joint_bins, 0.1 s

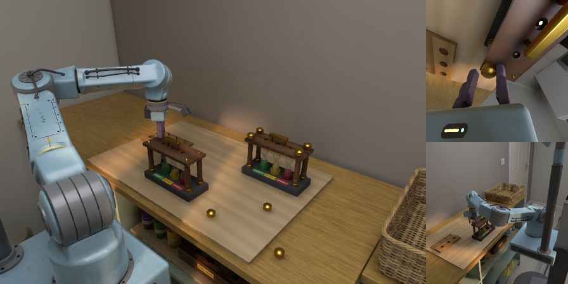R joints -79 73 -95 110 38 109 164, 464 239 168, -1 1 -100, -76 -65 0, 34. Torso joints 571. Base. Camera -135 -514 614, 67 59 -45, 65 -76 -1

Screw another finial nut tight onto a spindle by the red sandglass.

129 127 125 127 125 132 119 121 128 128 128 128
